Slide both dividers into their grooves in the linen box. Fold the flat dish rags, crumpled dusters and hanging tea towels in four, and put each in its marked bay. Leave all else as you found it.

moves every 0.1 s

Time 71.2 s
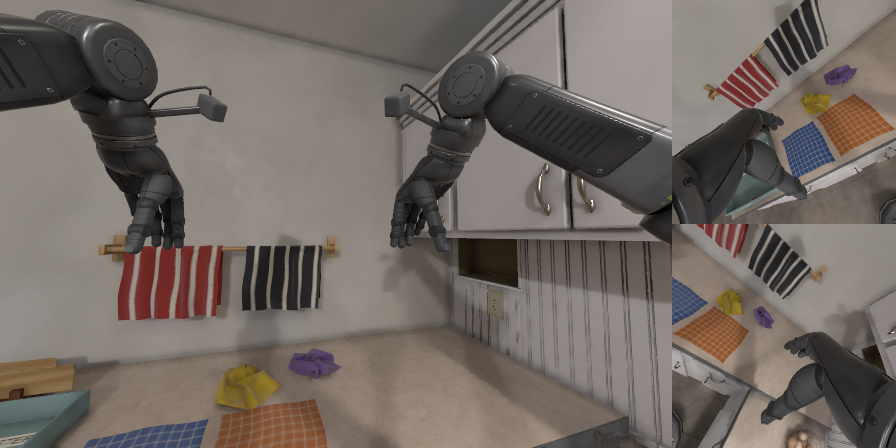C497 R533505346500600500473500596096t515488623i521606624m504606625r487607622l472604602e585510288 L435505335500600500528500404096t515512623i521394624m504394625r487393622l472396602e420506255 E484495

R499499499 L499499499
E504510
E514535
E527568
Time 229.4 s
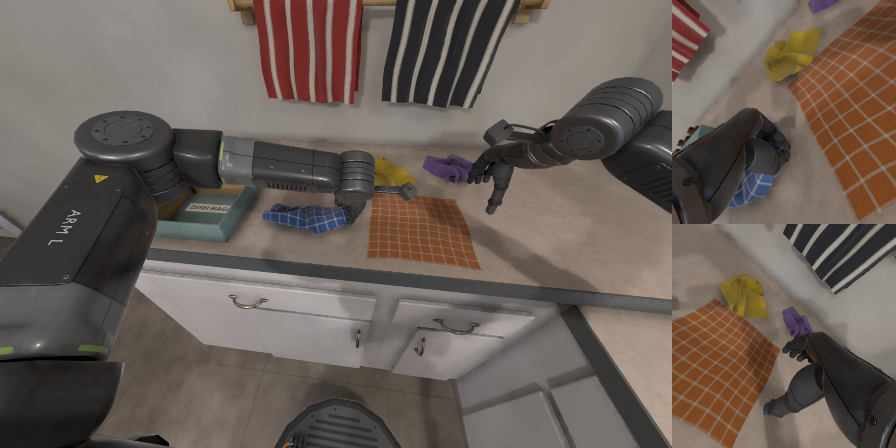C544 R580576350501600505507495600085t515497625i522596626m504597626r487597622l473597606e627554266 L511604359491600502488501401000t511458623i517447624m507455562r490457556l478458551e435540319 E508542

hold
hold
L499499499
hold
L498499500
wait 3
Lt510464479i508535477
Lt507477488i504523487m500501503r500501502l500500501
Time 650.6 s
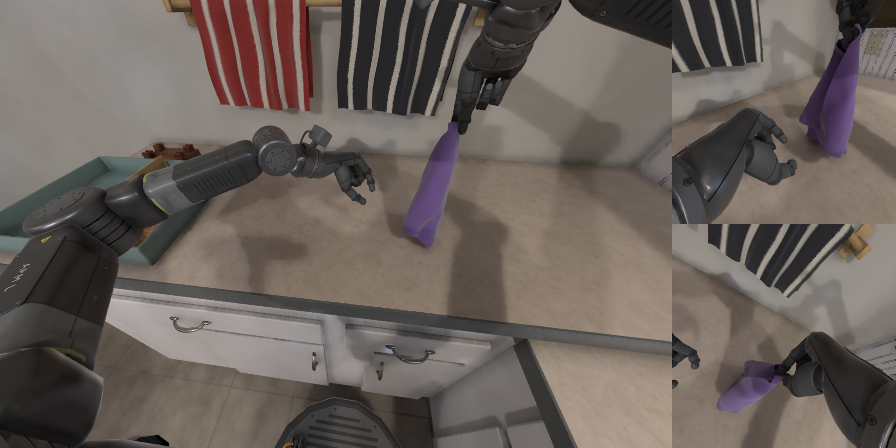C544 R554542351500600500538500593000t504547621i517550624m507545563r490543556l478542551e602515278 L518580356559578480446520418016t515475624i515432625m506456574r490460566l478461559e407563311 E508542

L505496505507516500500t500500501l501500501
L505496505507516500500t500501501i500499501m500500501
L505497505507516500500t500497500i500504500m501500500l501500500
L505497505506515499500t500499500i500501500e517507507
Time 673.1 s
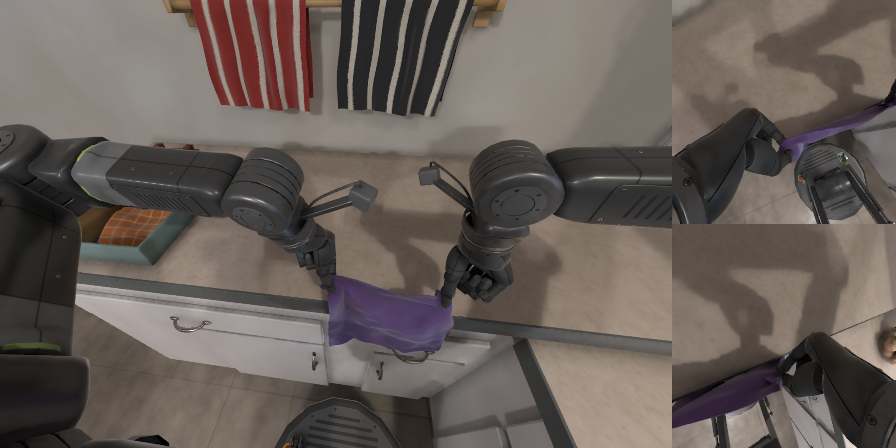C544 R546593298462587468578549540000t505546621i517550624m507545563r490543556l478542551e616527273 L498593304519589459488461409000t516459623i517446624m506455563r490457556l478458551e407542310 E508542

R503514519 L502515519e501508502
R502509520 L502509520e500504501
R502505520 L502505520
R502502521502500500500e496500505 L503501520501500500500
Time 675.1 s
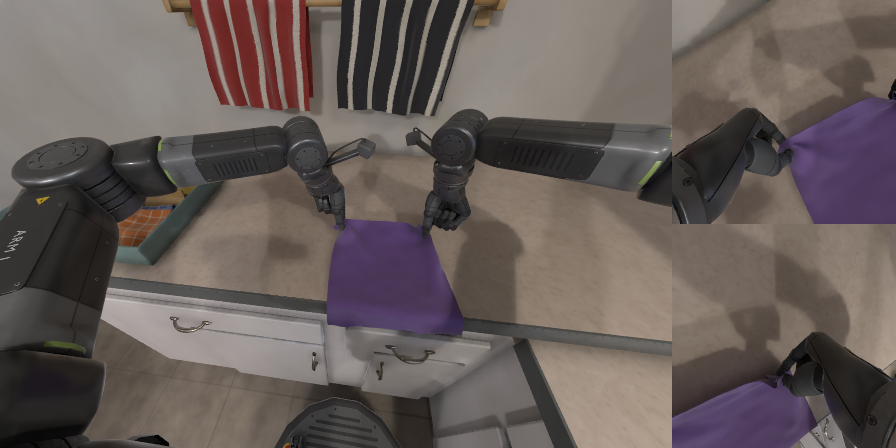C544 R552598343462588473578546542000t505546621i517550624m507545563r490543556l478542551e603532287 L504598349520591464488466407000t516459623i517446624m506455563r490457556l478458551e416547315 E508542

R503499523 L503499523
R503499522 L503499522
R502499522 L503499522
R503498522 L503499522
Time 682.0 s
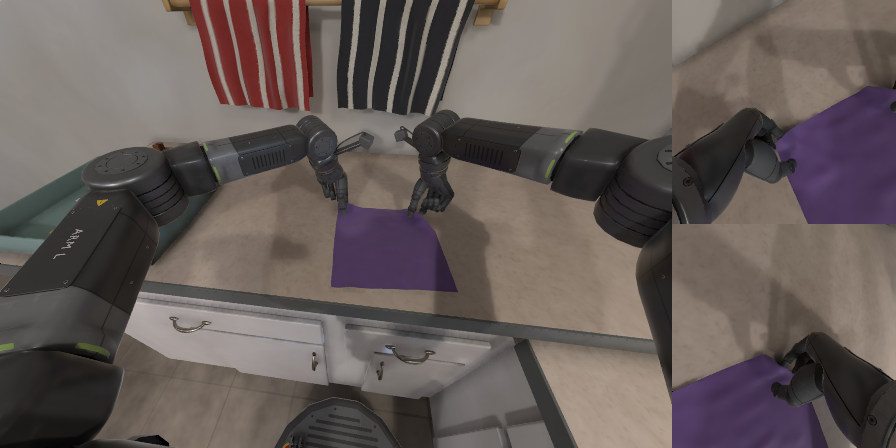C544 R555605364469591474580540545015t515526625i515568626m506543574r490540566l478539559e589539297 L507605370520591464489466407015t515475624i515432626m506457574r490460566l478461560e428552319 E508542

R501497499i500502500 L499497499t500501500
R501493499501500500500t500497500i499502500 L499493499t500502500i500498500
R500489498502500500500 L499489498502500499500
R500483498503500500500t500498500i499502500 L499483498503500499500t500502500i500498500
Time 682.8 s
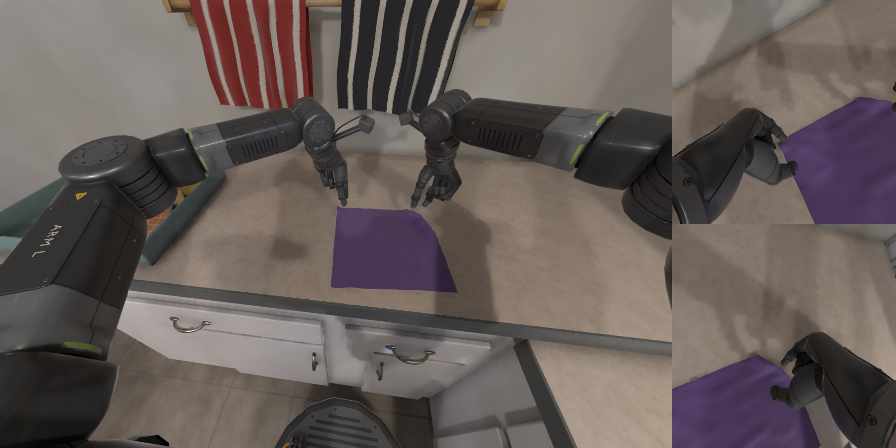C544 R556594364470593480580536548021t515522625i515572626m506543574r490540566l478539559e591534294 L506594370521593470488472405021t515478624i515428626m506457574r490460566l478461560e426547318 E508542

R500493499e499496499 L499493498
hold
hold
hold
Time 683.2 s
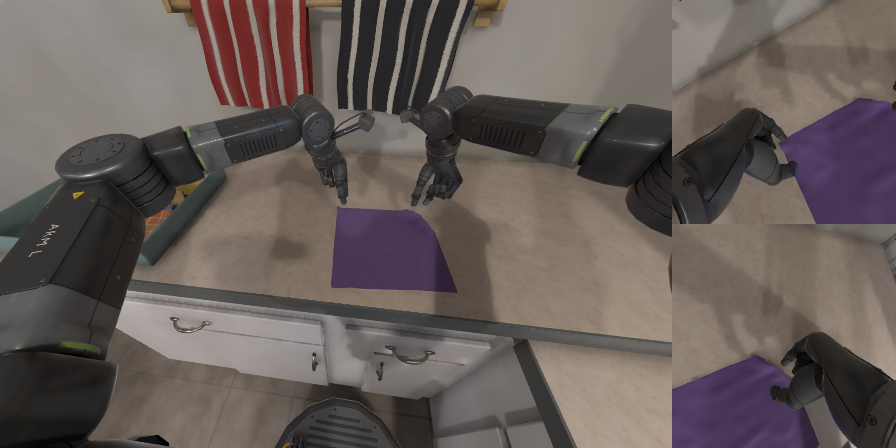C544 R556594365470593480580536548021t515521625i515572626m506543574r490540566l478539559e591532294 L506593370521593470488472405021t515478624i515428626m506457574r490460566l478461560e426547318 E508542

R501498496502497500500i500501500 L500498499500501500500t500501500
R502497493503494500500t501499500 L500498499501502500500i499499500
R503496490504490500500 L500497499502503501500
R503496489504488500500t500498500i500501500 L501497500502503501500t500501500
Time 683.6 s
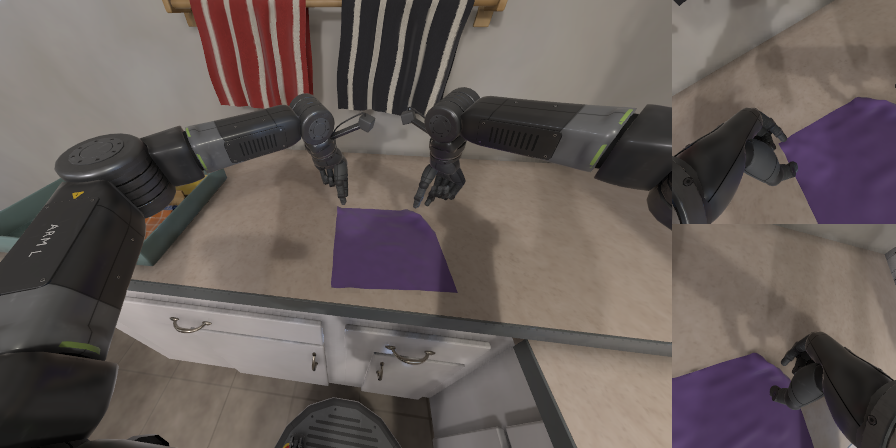C544 R556593362472594481576534556023t515521625i515573626m506543574r490540566l478539559e595532292 L506593370520594471486473405022t515479624i515427626m506457574r490460566l478461560e425547318 E508542

R504495487505486500500t500499500i500501500 L501497501502504501500t500501500i500499500
R504496486506485500500t500498500i500502500 L501497501502504501500
R503496486506484500500t500499500 L502497500502505501500t500502500i500498500
R502496486506484500500t500498500i500502500 L502497500503505501500
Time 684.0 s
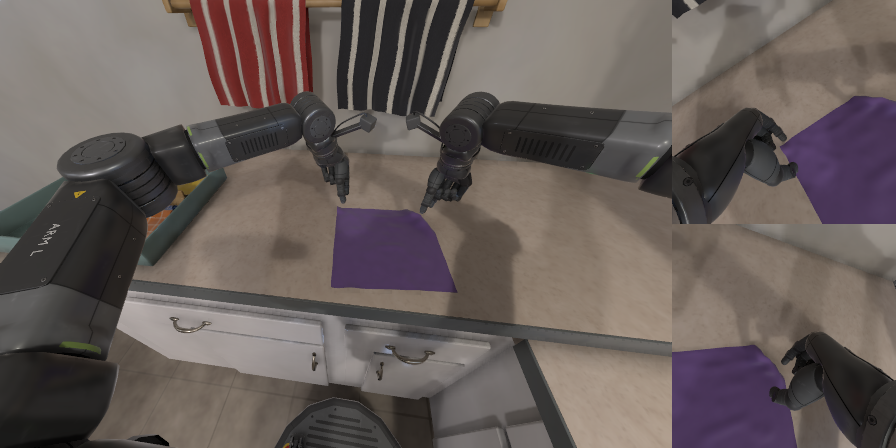C544 R558592358476596483562529573025t515519625i515575626m506543574r490540566l478539559e603531286 L506592371517595472481476405024t515480624i515426626m506457574r490460566l478461560e426546318 E508542

R501496486505484500500t500499500 L502497500503506501500
R501496486505484500500t500498500 L501497500503506501500
R500496486505484501500t500499500 L502497500502506500500t500502500i500499499
R500496486506484501500t500498500i500501500e516501485 L502498501502506500500
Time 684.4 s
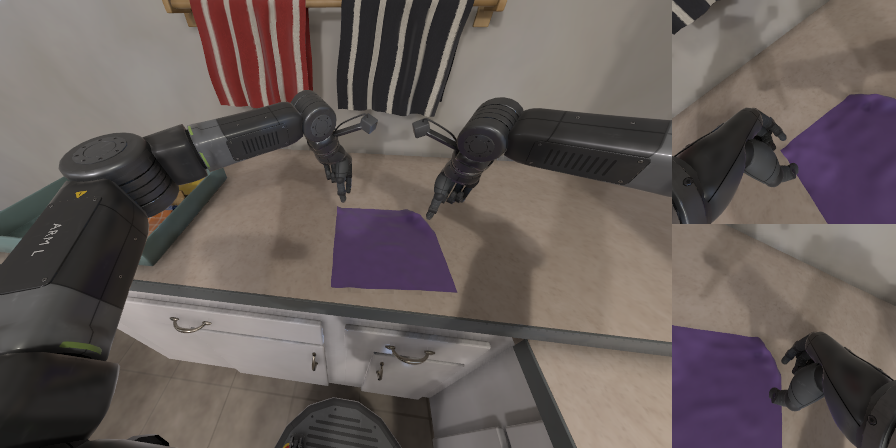C544 R558591353479597485545523586027t515518625i515576626m506543574r490540566l478539559e610532281 L507592372514596474473479406026t514482624i515425625m506457574r490460566l478461560e427547319 E508542

R499497486505485500500t500499500 L502498501503507501500i500498500
R499498486505484500500t500498500i500502500 L502498500503507501500t501502500i500498500
R499497486505484500500t500499500 L502498500503507501500
R499498486504484500500t500499500i500502500 L502498500503507501500i500498500
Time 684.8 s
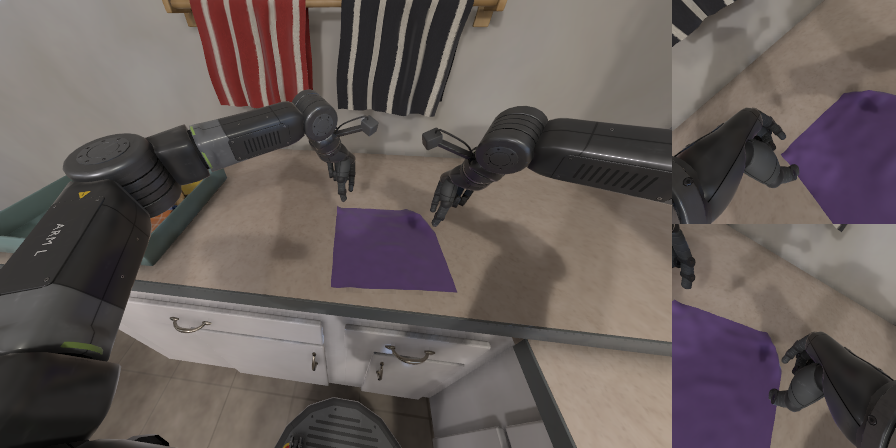C544 R558590348482598487526517595029t515516625i515577626m506543574r490540566l478539559e616533275 L508591372510597477465482408029t515484624i515423625m506457574r490460566l478461560e427547319 E508542

R498497486504484500500t500499500 L502498501503507501500t500501500
R498498487504484500500t500498500 L502498501503507500500t500502500
R498498487504484500500 L503498500503507500500i500499500
R498499487503484500500 L503498500503508500500
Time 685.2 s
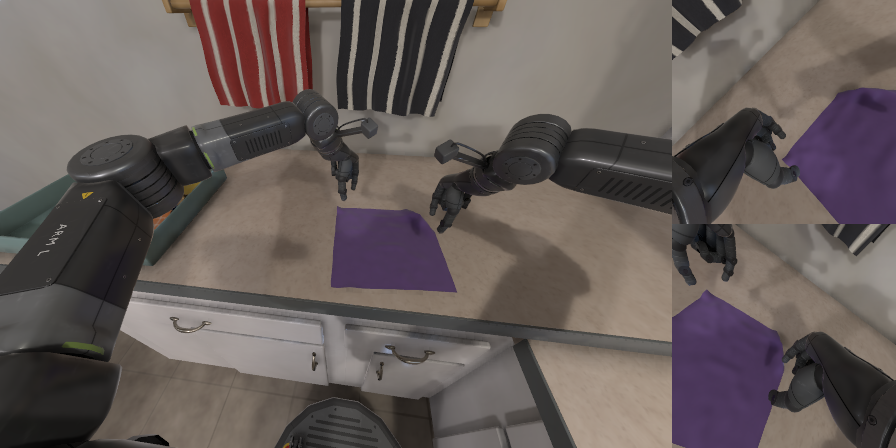C544 R558590343485598489505512599032t515515625i515578626m506543574r490540566l478539559e621535270 L509591373507598480456485411031t515485624i515421625m506457574r490460566l478461560e428547319 E508542

R497499486503484499500i500501500e508503489 L503499500503508501500
R497499486503484499500 L503499500503508501500e504498501
R495499486503484499500 L504499500503508501500
R494498487503484500500 L504498500503509500500
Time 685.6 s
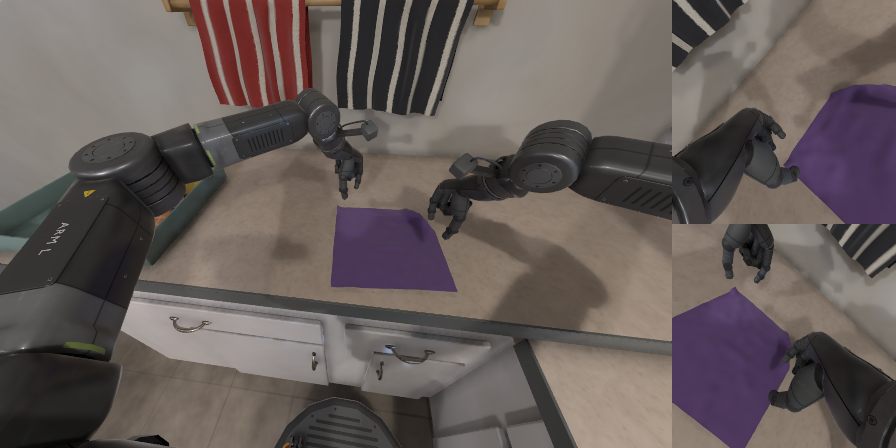C544 R557589338488599490483508598032t515514625i515579626m506543574r490540566l478539559e624536265 L511590374504598483447488416032t515486624i515421625m506457574r490460566l478461560e429547319 E508542

R493499486502483499500 L505499500503509501500
R492500487502483499500 L505500501503510501500
R491500486502483499500 L507499501503510501500
R490500486502484499500 L507499501503510500500
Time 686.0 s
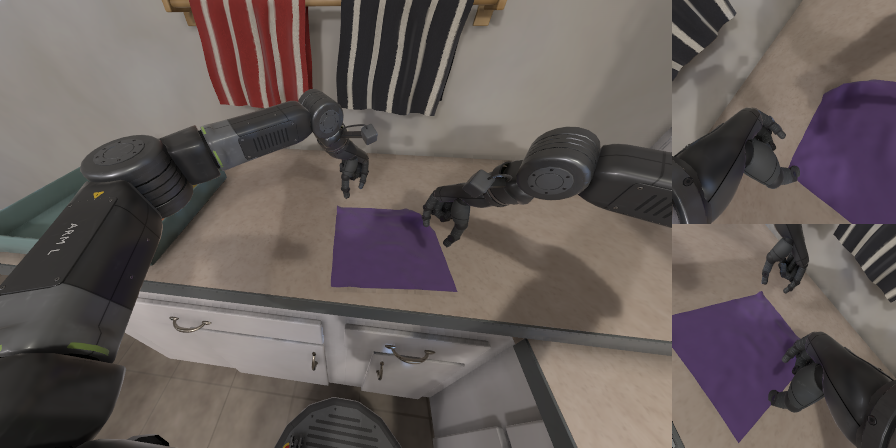C544 R554590334492599491464506593032t515514625i515579626m506543574r490540566l478539559e626539263 L513591374501599486437489423032t515486624i515421625m506457574r490460566l478461560e431548320 E508542

R489500486502484499500 L508499500503511500500
R488500486502484499500 L508500499504511501500
R487500487502484499500e501502500 L508500500504511501500
R487500487502483499500e500501501 L508499500504511501500
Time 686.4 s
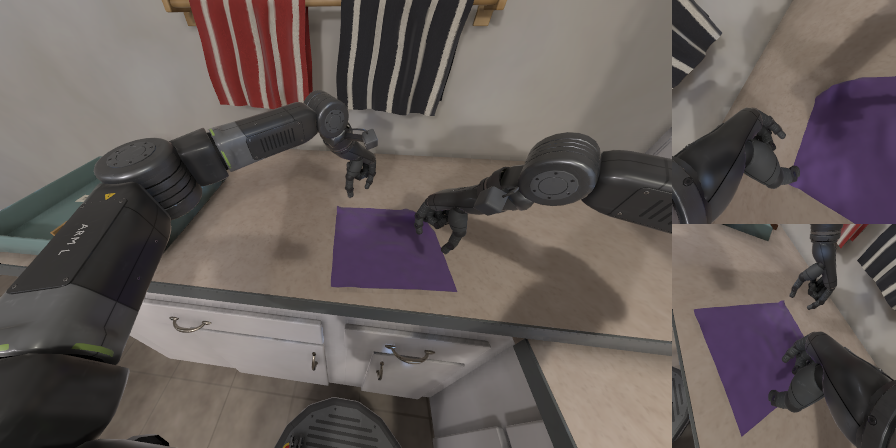C544 R551590329495600492445504584032t515514625i515579626m506543574r490540566l478539559e627540262 L516591375498600491427492432032t515486624i515421625m506457574r490460566l478461560e434549320 E508542

R486501487502483499500e499502503 L509499500503512500500
R486501488502483500500e500502502 L509500499503512500500
R486501489502484500500 L509500499503512500500
R487501489502484499500 L509500499503512500500
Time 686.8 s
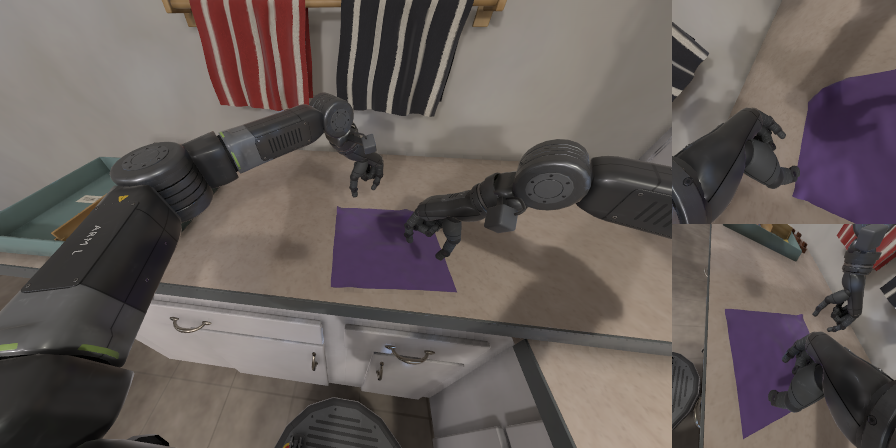C544 R545591324497600494426502567032t515514625i515579626m506543574r490540566l478539559e626541263 L520592375496600496416494446032t515486624i515421625m506457574r490460566l478461560e437551321 E508542

R486501489502483499500 L510500498503513500500
R487501490501483499500 L509500498504513500500
R487501491501483500500 L509500497504513500500
R488501492502483500500 L509500498503513500500
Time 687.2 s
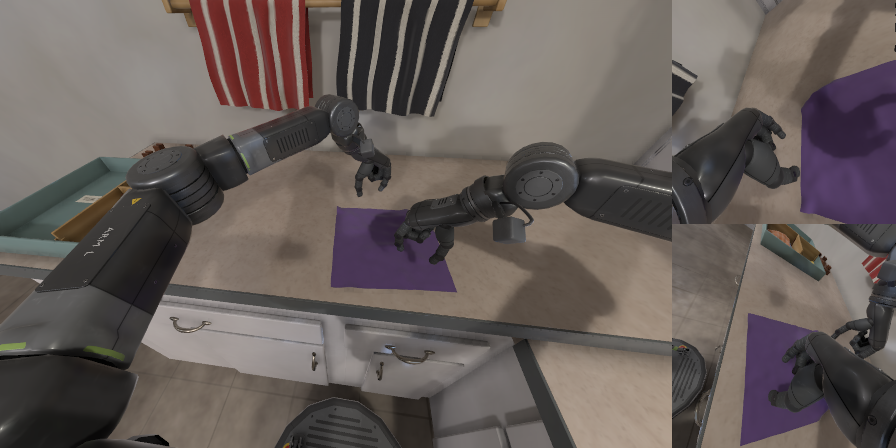C544 R540592321499600496413501549032t515514625i515579626m506543574r490540566l478539559e625542266 L524592375495600501408496462032t515486624i515421625m506457574r490460566l478461560e441553321 E508542

R487502492502482500500 L511501497503515499500
R487504492502481500500 L513503496504518499500
R485505492502480500500 L514505496504520499500
R485507493502479500500e491505514 L514507496504520499500
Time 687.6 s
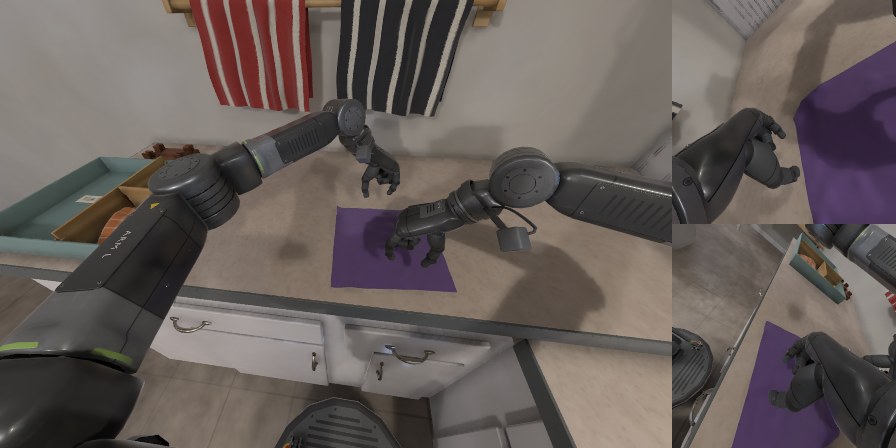C544 R536594318500600499403500525032t515514625i515579626m506543574r490540566l478539559e623545270 L530594374497600507401498485032t515486624i515421625m506457574r490460566l478461560e446555322 E508542

R486508494501481500500 L513508496503518499500e518506499
R489511495501484500500 L510511496503516499500
R491513496501489500500 L507512497502511499500
R495516497501494500500 L504516498501506500500
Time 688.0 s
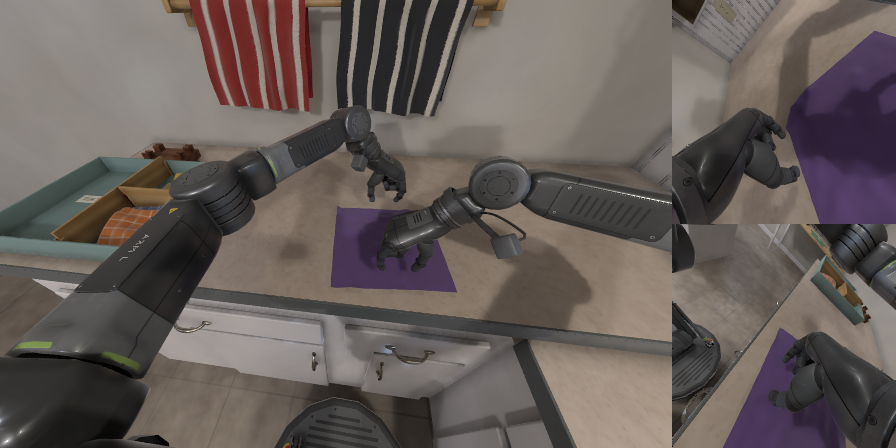C544 R532599317500600500400500505032t515514625i515579626m506543574r490540566l478539559e620547275 L534599373500599510400499503032t515486624i515421625m506457574r490460566l478461560e452558321 E508542

R497519498 L501519498
R498520499 L499521499500501500500
R499515499 L498514499
R499506499500500500500
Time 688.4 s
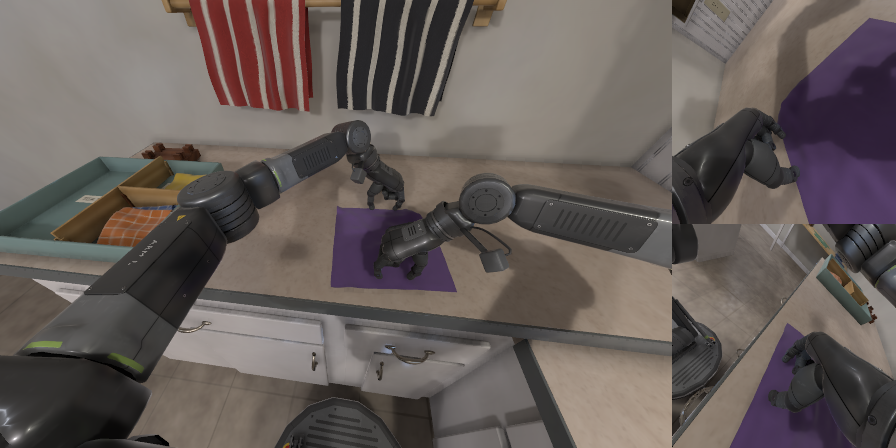C544 R532605317500600501400500504032t515514625i515579626m506543574r490540566l478539559e620551276 L534605373500599510400499505032t515486624i515421625m506457574r490460566l478461560e453563321 E508542

L499499499
hold
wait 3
R498499500 L498499499
hold
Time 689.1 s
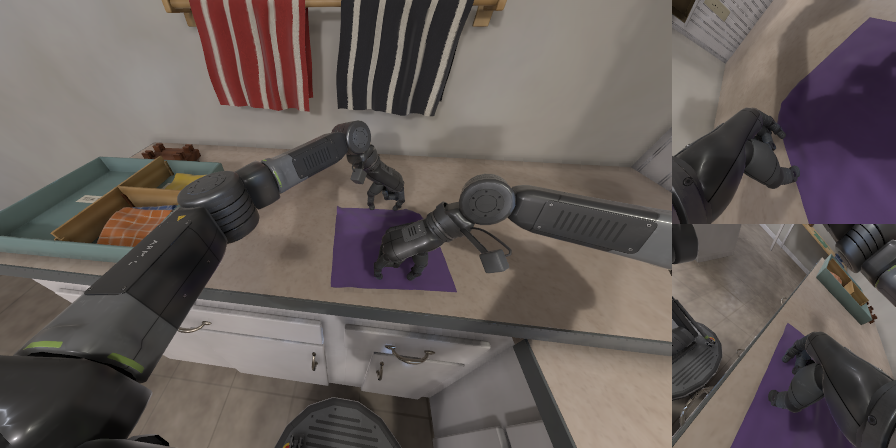C544 R532606317500600500400500504032t515514625i515579626m506543574r490540566l478539559e620551276 L534605373500599510400499505032t515486624i515421625m506457574r490460566l478461560e453563321 E508542

hold
hold
hold
R499500499 L499500499
R499501499 L499501499
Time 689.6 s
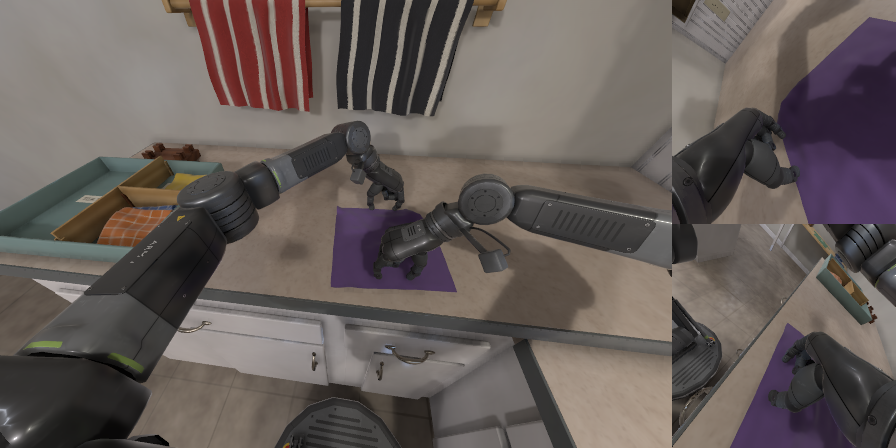C544 R531606317500600500400500504032t515514625i515579626m506543574r490540566l478539559e620551276 L534606373500599510400499505032t515486624i515421625m506457574r490460566l478461560e453563321 E508542

R499503499 L499503500
R499503499 L499503500
R499503499 L499503499
R499503499 L499502499
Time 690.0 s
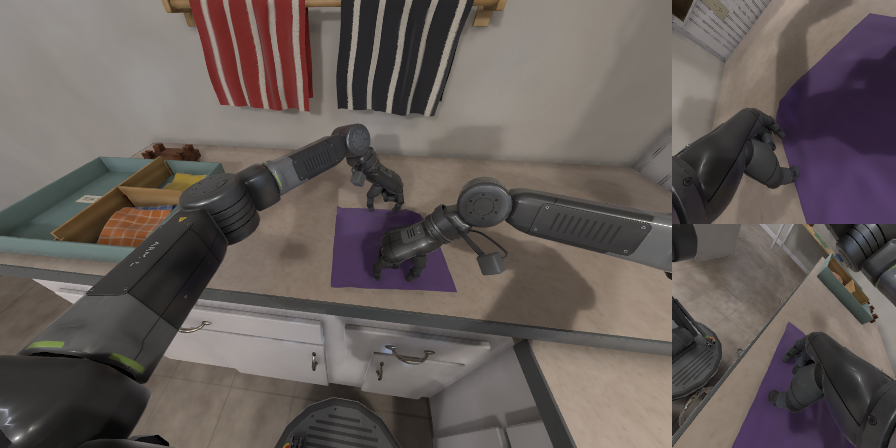C544 R531607317500600500400500504032t515514625i515579626m506543574r490540566l478539559e620552276 L534607374500599510400499505032t515486624i515421625m506457574r490460566l478461560e453564321 E508542

R499503499 L498502499
R499503499 L498502499
R499503499 L499503499
L499503500
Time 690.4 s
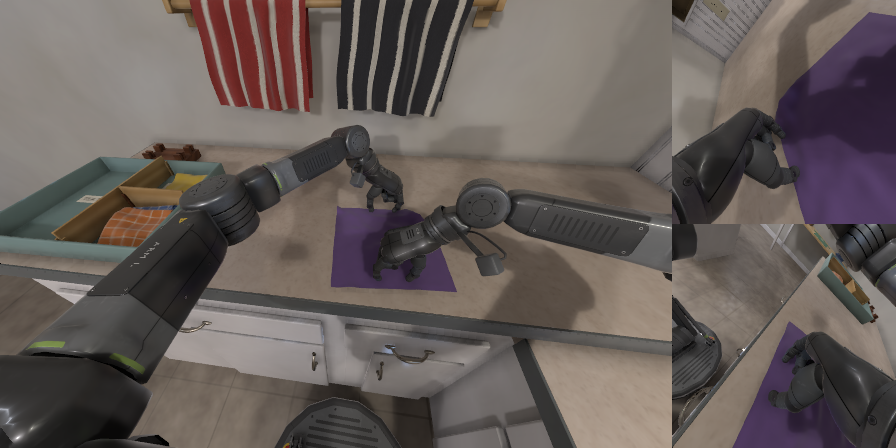C544 R531608317500600501400500504033t514514624i515579626m506543574r490540566l478539559e620552277 L534608374500599510400500505032t515486624i515421625m506457574r490460566l478461560e453564322 E508542

hold
Rt501501500
hold
Li501500500
Ri499501500
hold
Rt501501500
hold
Ri500501499
L499502499t499500500
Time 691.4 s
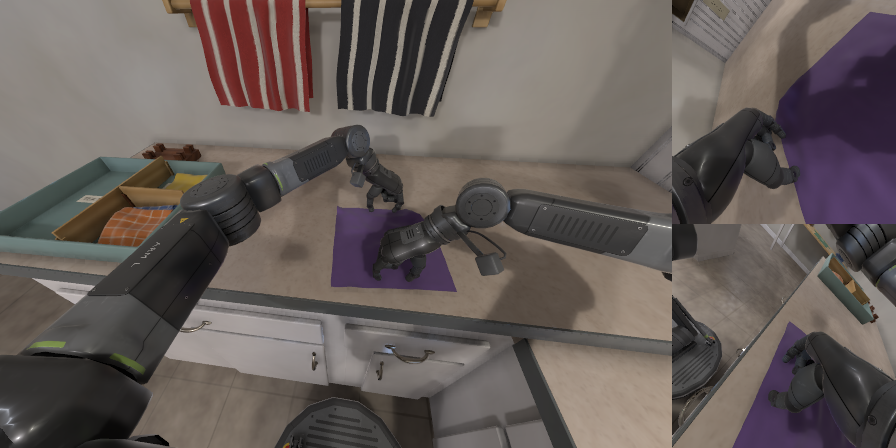C544 R531608317500600501400500504033t515514624i515579625m506543574r490540566l478539559e620552277 L534608374500599510400500505032t515486624i515421625m506457574r490460566l478461560e454564322 E508542

L498498498500501500500
L498497496
Rt501501500i500499501 L499496495500501500500
L499497493i499500500
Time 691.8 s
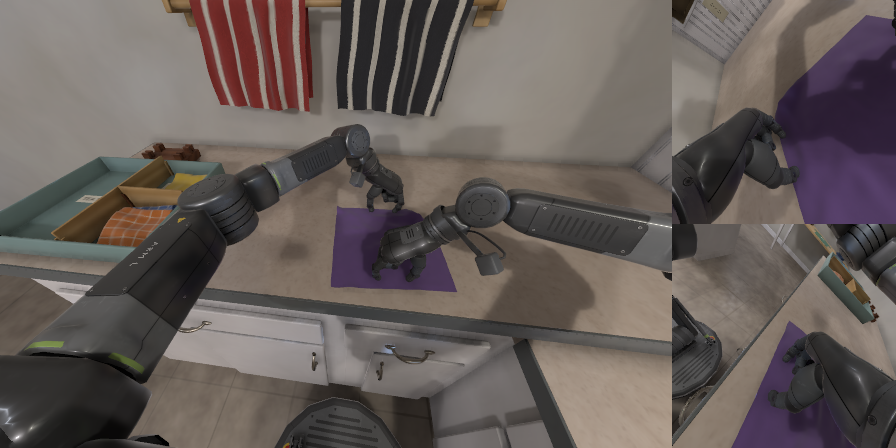C544 R531608317501600501400501504033t515514624i515580625m506543574r490540566l478539559e619552276 L534607373500599510400499506032t515486624i516421625m506457574r490460566l478461560e453564321 E508542

L499499492
L499501492
Rt501502500
L499499498
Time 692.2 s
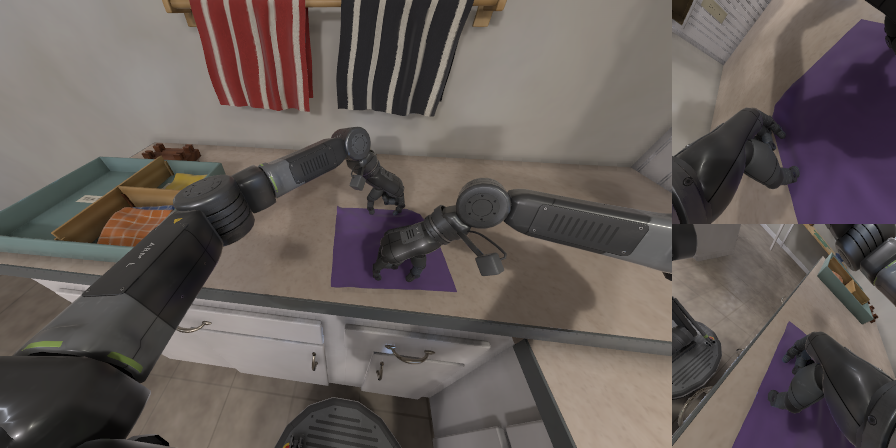C544 R531608317500600501400500504033t515514624i515580626m506543574r490540566l478539559e620552276 L534607371500599510400499506032t515486624i515421625m506457574r490460566l478461560e451564321 E508542

hold
Ri501500500
hold
Ri501499500 L499500499
L499502500
Rt500502501 L499503500
L499503500
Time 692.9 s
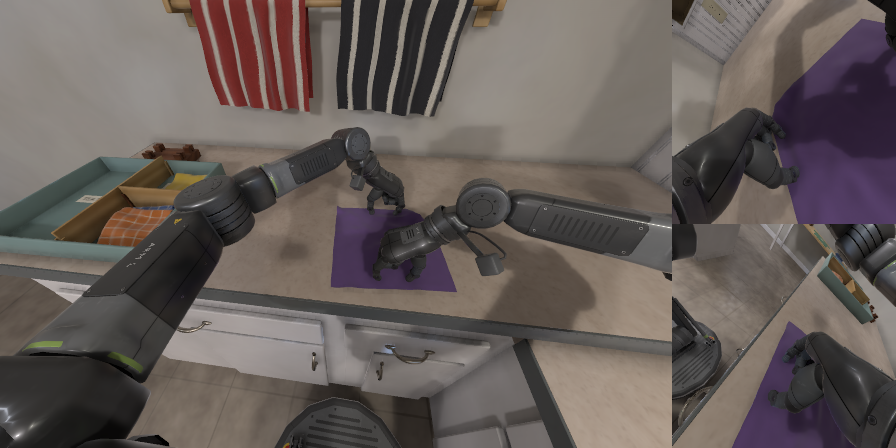C544 R531608317500600501400500504033t515514624i515579625m506543574r490540566l478539559e620552276 L534608371500599510400500506032t515486624i515421625m506457574r490460566l478461560e451565322 E508542

L498504499
Rt501502500 Lt501500500i501500500
R499502499i499500500 L498503500500500501500
hold
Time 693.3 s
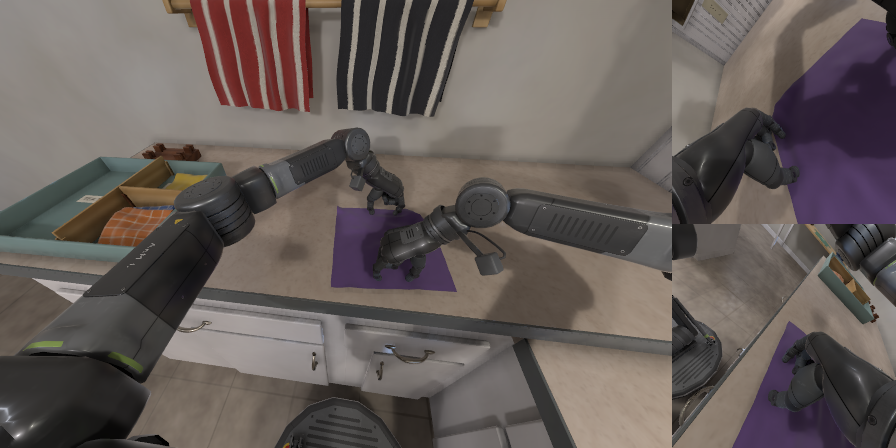C544 R531608317501600501400501504032t515514625i515579625m506543574r490540566l478539559e619552277 L534608371500599511400500506032t515486624i515421625m506457574r490460566l478461560e451565322 E508542

R499502499
Ri500501500 Li500500501
R499503499
hold
Rt501502499
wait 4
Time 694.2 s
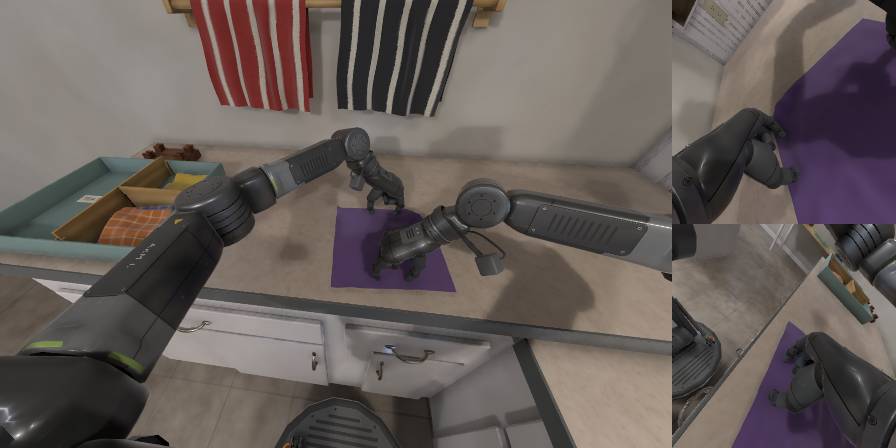C544 R531608317500600501400500504031t515515624i515579625m506543574r490540566l478539559e620553277 L534608371501599511400500506032t515486624i515421626m506457574r490460566l478461560e451565322 E508542

R499502499500500499500t501500500 L498504499500500500500i501499500
hold
Rt500503501i500497500 Lt500497500i500503500
Rt500511499i501489499m500500498r500500498l500500498 L498503499t501489499i501512498m500500498r500500498l501500498
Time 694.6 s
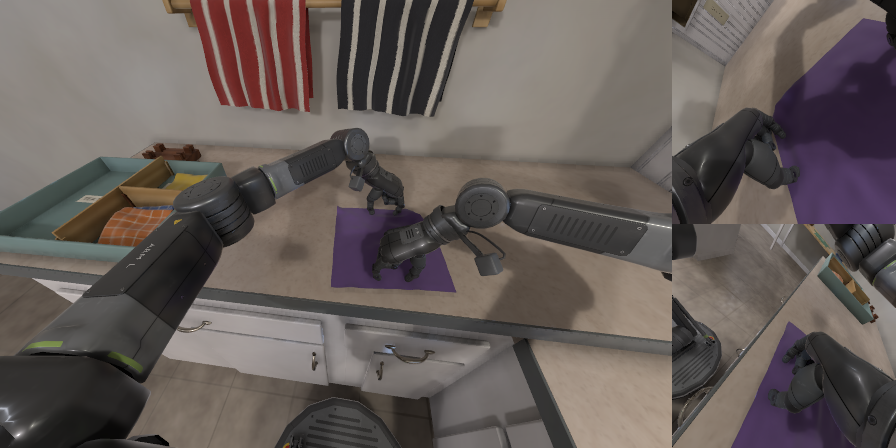C544 R531608317500600501400500504031t516515624i515578625m506543574r490540566l478539559e620552277 L534608371501599511400501506032t515486624i515421626m506457574r490460566l478461560e451565322 E508542

R500503499t501519497i502481497m500500497r500500497l501500497 Lt501481497i502520496m500500497r500500497
Rt501519496i502482496 Lt501478496i502521495m500500497l501500497
R500502499t501515497i501486497m501500497r500500497l501501497 Lt501482497i501514497m500500497r500500497
Rt500505500i500496500m501500497r500500497 L500502499t501493499i500504500m500500497r500500497l501500498
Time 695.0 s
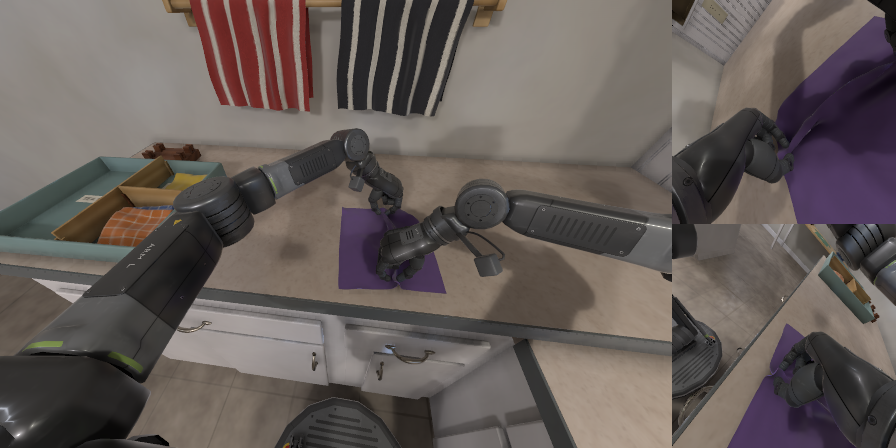C544 R531608317501600501400501504001t516535621i517559622m506543570r490540562l479539556e619553277 L534608371501599511400500506000t516465621i517443621m506457570r490460563l479461557e450565321 E508542

R499501498t499499502i499501502m500500497l501501498 Lt500500501i499498502m500500497r500500497l500500498
Rt499496502i499503502m500500497r500500497l500500498 L499502499t500503502i499497502m500500497r500500497l500500498
R499502499t499496502m500500497l500500498 Lt500504502i499496502m500500497r500500497l500500498
Rm500501498r500501499l500501499 Lm500499498r500499498l500499498
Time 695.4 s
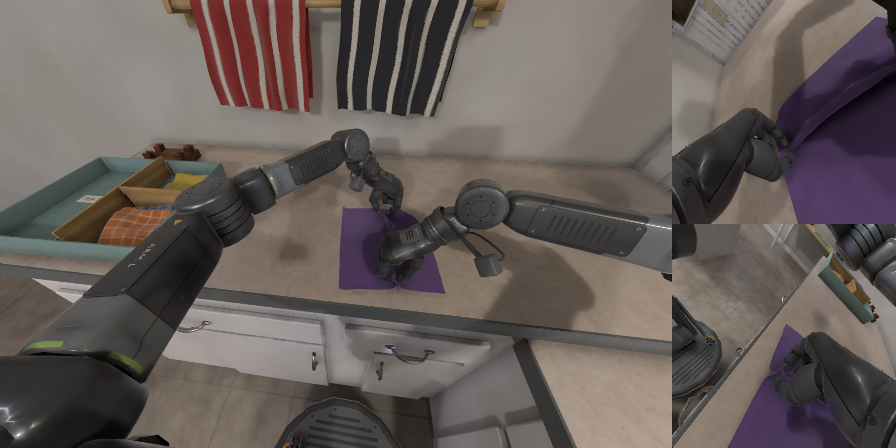C544 R531608317501600501400501504001t516535622i516559623m507543567r490540559l479540554e619553277 L534608371501599511400500506001t515465622i516442623m506457567r490460560l479460554e451565322 E508542

Rt500496502i499503502m500501500l500501500 Li499497502m500499500r499498500l500499499
Ri499504502m500500502r500501502l500500502 L498504500t500504502m500500502r499499501l500500501
Rt499495501 Lt500505502i499496502m500500502
Rt500492501i499508501m500501503r499500503 Lt500507501i499492501m500501503r500500503l500501503
Rt500489501i499512501m500501504r499500503l500500502 L498504500t500511501i499489501m500500505r500500504l500501504
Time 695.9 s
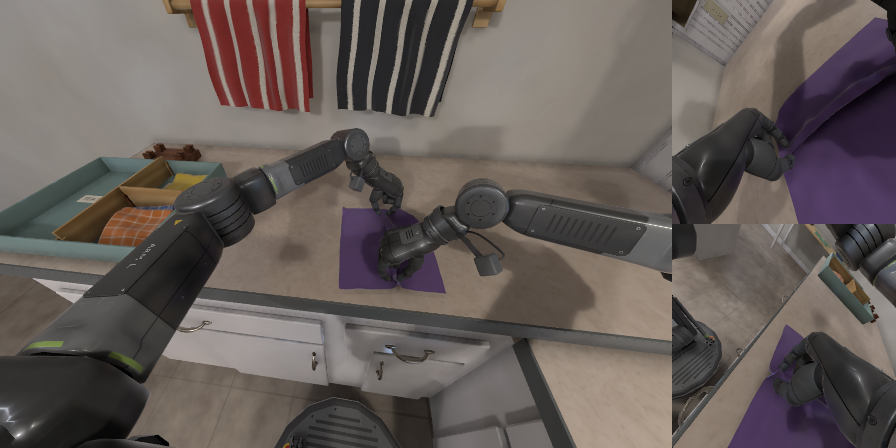C544 R531608318501600501400500504006t515532623i516560624m507544568r490541562l479540555e619553277 L534608371501599511400501506005t515468623i516439624m506457569r490459561l478460555e451565322 E508542

Rt500489501i499513501m499501504r500501504 Lt500511501i499488501m500500505r500500504
R500503499t500489502i499512502r500500502l500500502 Lt500511501i499489501m500500505l501500503
R500502499t500491501i499510501m500500502r500500502l500500502 Lt500510501i499491501m500500502r500500502
Rt500492501i499509501m500500502 L498504499t500509501i500492501m500500501r500500502
